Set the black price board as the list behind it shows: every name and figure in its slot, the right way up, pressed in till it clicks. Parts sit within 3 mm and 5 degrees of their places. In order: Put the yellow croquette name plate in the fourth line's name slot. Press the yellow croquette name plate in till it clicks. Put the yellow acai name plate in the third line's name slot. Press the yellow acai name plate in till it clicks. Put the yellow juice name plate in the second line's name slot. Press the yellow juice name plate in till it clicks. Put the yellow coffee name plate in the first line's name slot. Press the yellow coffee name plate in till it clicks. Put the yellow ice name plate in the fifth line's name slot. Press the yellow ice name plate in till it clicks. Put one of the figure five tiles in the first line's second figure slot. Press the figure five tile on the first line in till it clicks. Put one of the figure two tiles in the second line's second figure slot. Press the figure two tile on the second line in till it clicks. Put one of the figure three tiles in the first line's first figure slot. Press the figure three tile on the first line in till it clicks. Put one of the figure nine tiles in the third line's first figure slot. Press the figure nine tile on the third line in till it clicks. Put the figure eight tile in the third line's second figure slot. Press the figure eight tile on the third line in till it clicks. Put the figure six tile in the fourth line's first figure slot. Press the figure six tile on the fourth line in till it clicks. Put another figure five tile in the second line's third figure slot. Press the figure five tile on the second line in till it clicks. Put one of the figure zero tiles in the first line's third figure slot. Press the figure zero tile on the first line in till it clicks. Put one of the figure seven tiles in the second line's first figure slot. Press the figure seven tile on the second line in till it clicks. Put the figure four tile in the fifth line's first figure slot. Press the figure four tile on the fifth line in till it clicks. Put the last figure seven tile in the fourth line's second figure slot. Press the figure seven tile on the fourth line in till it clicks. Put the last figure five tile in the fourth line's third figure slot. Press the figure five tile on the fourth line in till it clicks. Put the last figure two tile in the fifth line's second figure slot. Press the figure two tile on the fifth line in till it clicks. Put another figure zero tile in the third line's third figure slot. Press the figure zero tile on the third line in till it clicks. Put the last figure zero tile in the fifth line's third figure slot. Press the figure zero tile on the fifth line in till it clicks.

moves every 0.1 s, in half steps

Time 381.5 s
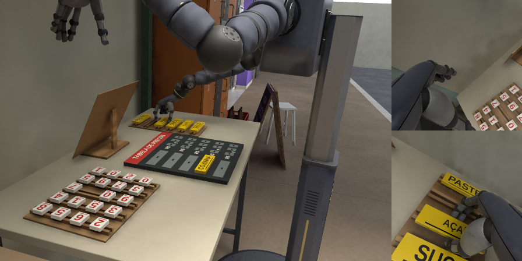C519 R467620628494598479404500528036t515521625i524572626m507572626r490540566l479539560e568544645 L436517453500600500590500456096t515512623i521394624m504394625r487393622l472396602e515517418

R502498500t500501500i500499500m500499500
R502474500t500506499i499497499m500497499l500500499
R502446494t501511498i499495499m500496499r500500497l501500497
R510440467t501513497i499494499m500494498
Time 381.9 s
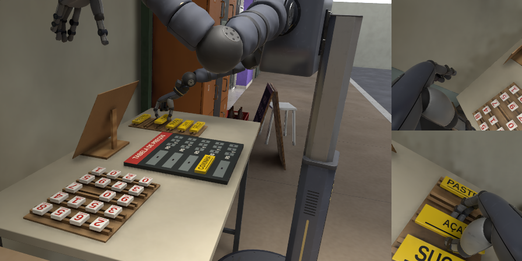C519 R467614628494598479404500528034t515522625i524571625m507571626r490540565l479539558e569543647 L436517453500600500590500456096t515512623i521394624m504394625r487393622l472396602e515517418

R521450436r500500497e513496513
R527470412t501512497i499493498m499493498r500500497l501500498e510508499
R531488401l501500498
R532498395r500500497l500500498
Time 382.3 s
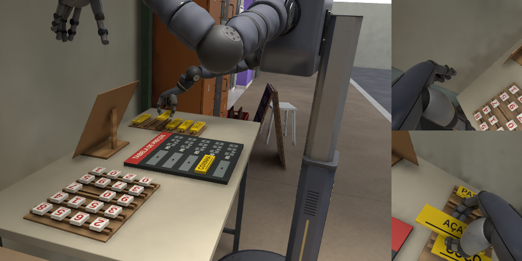C519 R473607610494598479404500528033t515522624i523570625m506571625r490540561l479539555e572545647 L436517453500600500590500456096t515512623i521394624m504394625r487393622l472396602e515517418

R532502395r500500497l500500498
R532502395
R532502397i500494499r500501498l500501498e491530463
R532502395e487530459
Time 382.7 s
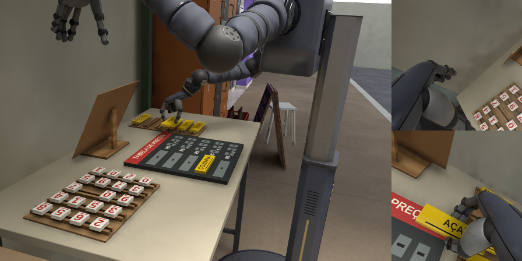C519 R480607587494598479404500528033t515522624i523570625m506570625r490540558l479540553e571552639 L436517453500600500590500456096t515512623i521394624m504394625r487393622l472396602e515517418

R532500395e488532453
R532502395t500513498r500501499l500501499e488532447
R530500397
R532502397
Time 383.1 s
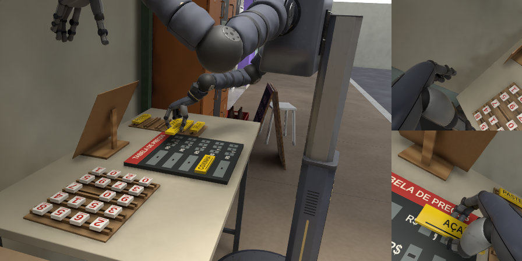C519 R487608564494598479404500528033t515522624i524570625m506570625r490541557l478541552e569559628 L436517453500600500590500456096t515512623i521394624m504394625r487393622l472396602e515517418

R532502395m500494498r499501499l500501499
R532502395e487524431
R532500397e485520429
R532500397t501513497r500502499e488520425
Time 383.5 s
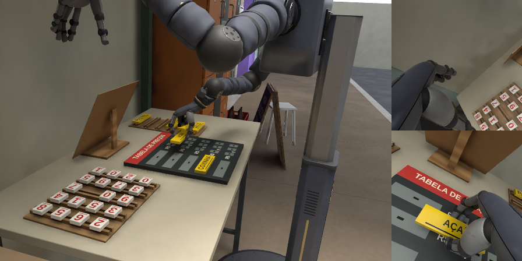C519 R493608541494598479404500528033t515522625i524570625m506570625r490542556l478542551e566565612 L436517453500600500590500456096t515512623i521394624m504394625r487393622l472396602e515517418

R532502397e492518420
R532506397e496512418
R531512403e498508420
R523524430e502506442
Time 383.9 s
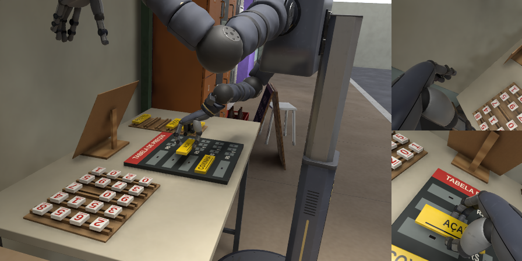C519 R500609519494598479404500528033t515522624i524570625m506571625r490543556l478542551e565568595 L436517453500600500590500456096t515512623i521394624m504394625r487393622l472396602e515517418

R513534461e496500470
R505524486e493498492
R502508498
hold
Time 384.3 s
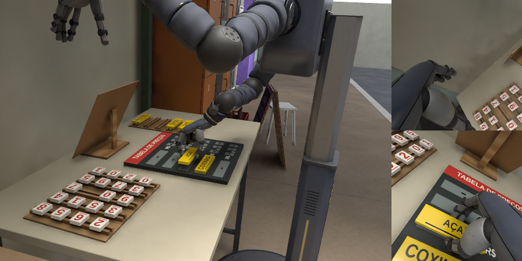C519 R502614514494598479404500528033t515522624i524570625m506571625r490543556l478542551e564568591 L436517453500600500590500456096t515512623i521394624m504394625r487393622l472396602e515517418

hold
R500506502
R498512502
R498514502
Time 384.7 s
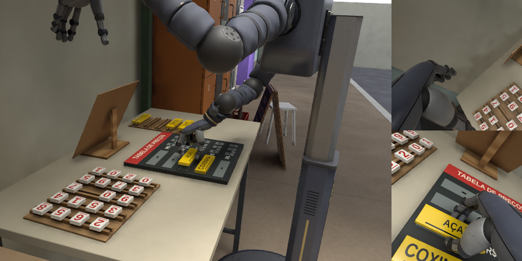C519 R502616514494598479404500528033t515522624i524570625m506571625r490543556l478542551e564568591 L436517453500600500590500456096t515512623i521394624m504394625r487393622l472396602e515517418

R500512500
R502510500e496496502
R502508500e488494505
R500506500
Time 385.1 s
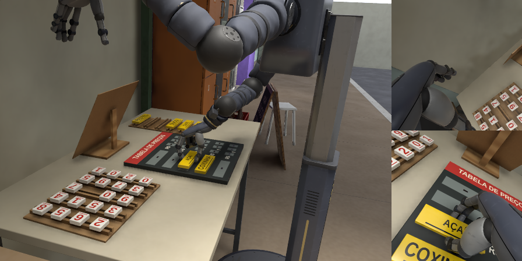C519 R502618514494598479404500528033t515522624i524570625m506571625r490543556l478542551e564568591 L436517453500600500590500456096t515512623i521394624m504394625r487393622l472396602e515517418

R500502500
hold
hold
Rt501510498i499495499m500495498
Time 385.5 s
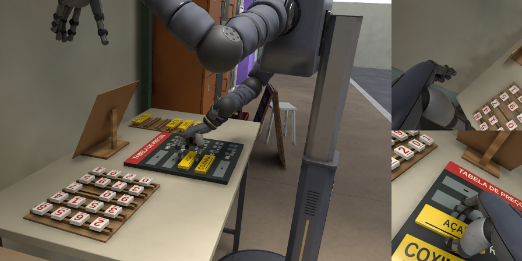C519 R502618514494598479404500528033t515522624i524571625m506571625r490543556l478542551e563568591 L436517453500600500590500456096t515512623i521394624m504394625r487393622l472396602e515517418

Rt500503500i500498500m500498500
Rt500499500i500501500m500501500
Rt500498500i500502500m500502500
Rt500497500i500503500m500503500
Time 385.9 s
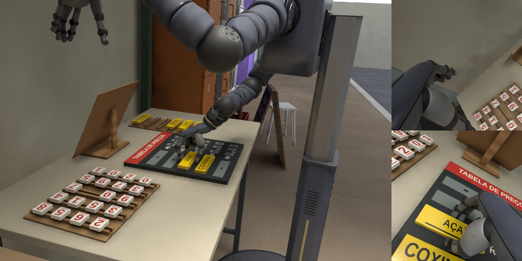C519 R502618514494598479404500528037t515520625i524572625m506573625r490543556l478542551e563568591 L436517453500600500590500456096t515512623i521394624m504394625r487393622l472396602e515517418

Ri500503500m500503500
Rr500499502l500499501
Rr500498504l500498504
Rr500497505l501497504
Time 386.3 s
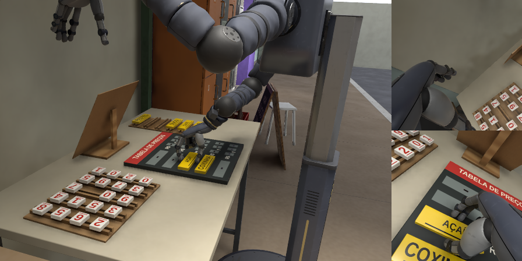C519 R502618514494598479404500527042t514518625i524575625m506575626r490542559l478540553e563568591 L436517453500600500590500456096t515512623i521394624m504394625r487393622l472396602e515517418

Rr500499506l501499505
R500498500
R500482500r500501503l500500503
R496468502500500502500r500500502
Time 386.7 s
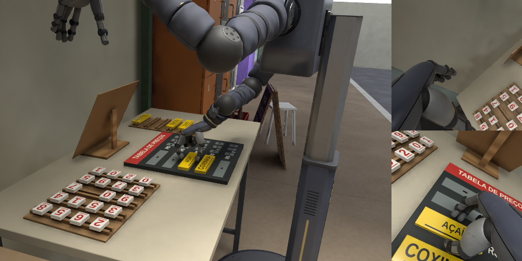C519 R502616514494598479404500527042t514518625i524575625m506575626r490541564l478539558e563568591 L436517453500600500590500456096t515512623i521394624m504394625r487393622l472396602e515517418

R477476510503500510500r500500502l500500502
R459494513505500518500
R469512510505500514500r500499501
R490524503502500506500r500499501
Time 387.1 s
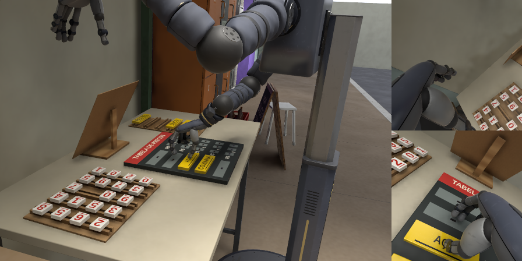C519 R495615516485597482404490527042t514518625i524575625m506575626r490541566l478539559e562567591 L436517453500600500590500456096t515512623i521394624m504394625r487393622l472396602e515517418

R500528500
R502534502t502500500
R502536504
Rt503498501
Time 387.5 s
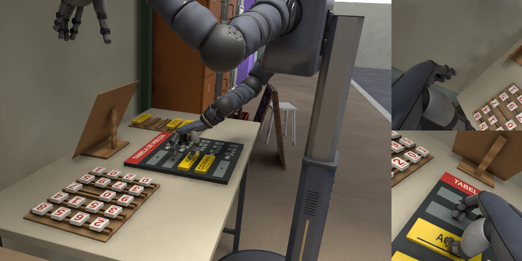C519 R496616515485597481404491527038t513521623i524575625m506575626r490540566l478539559e562567591 L437517454500600500590500456096t515512623i521394624m504394625r487393622l472396602e515517418

Rt503496502
Rt504496502
R498526506t504496502
R498502506t505495502
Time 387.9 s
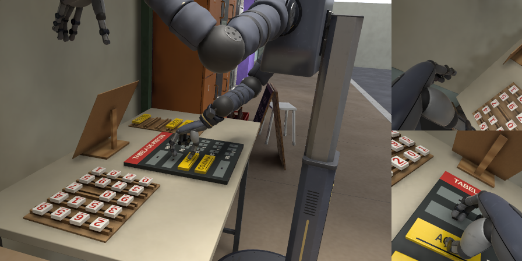C519 R496616516486597481404492527039t515521624i524575625m506575626r490540566l478539559e562567591 L437517453500600500590500456096t515512623i521394624m504394625r487393622l472396602e515517418

R497476510
R493454535
R491450569498500502500t498501500
R489468595498500498500t497502499
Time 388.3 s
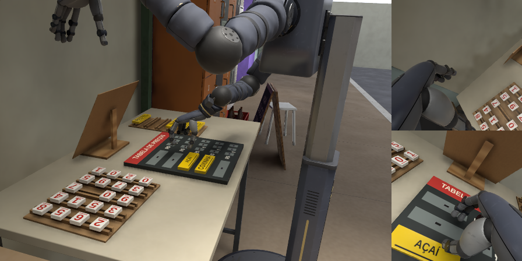C519 R494608526486597481404491527043t517517625i524575625m506575626r490540566l478539559e562567599 L436517453500600500590500456096t515512623i521394624m504394625r487393622l472396602e515517418

R486486607e509484590
R484496612500500498500e513478593
R484500610500500496500e519476589
R484502608e522476583
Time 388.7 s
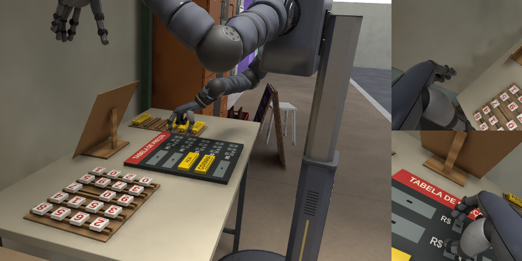C519 R491607550488597481404493527042t515518624i524575625m506575626r490540566l478539559e565562618 L436517453500600500590500456096t515512623i521394624m504394625r487393622l472396602e515517418

R486502609500500498500e524472578
R486500611500502498500e526468576
R486500611498502496500
R486500609
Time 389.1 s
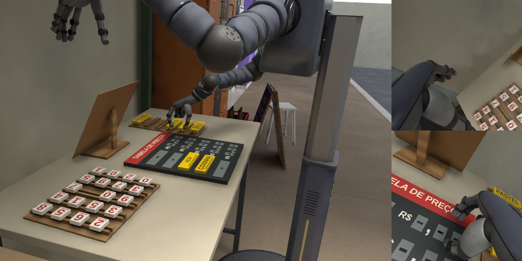C519 R488607574490597480404496528042t515518624i524575625m506575626r490540566l478539559e571556635 L436517453500600500590500456096t515512623i521394624m504394625r487393622l472396602e515517418

R484500608500500498500
R484500610500500496500e522458556
R486500609e520454553
R486502609500500498500e520456547
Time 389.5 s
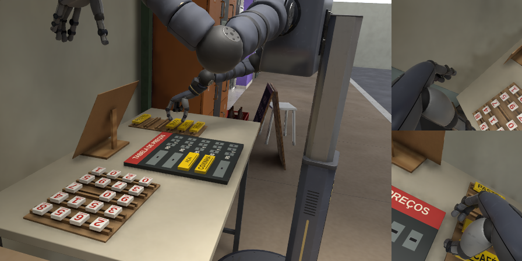C519 R485607598492598480404498528042t515518624i524575625m506575626r490540566l478539559e577547647 L436517453500600500590500456096t515512623i521394624m504394625r487393622l472396602e515517418

R486502609500500498500
R486506609500500496500
R486512601
R490526573
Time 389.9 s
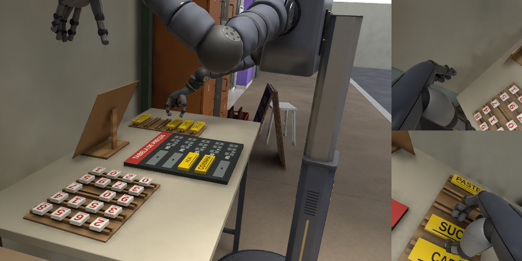C519 R482609621494598479404500528042t515518624i524575625m506575626r490540566l478539559e580539655 L436517453500600500590500456096t515512623i521394624m504394625r487393622l472396602e515517418

R495538540
R499528516500502500500
hold
R500500498500500500500
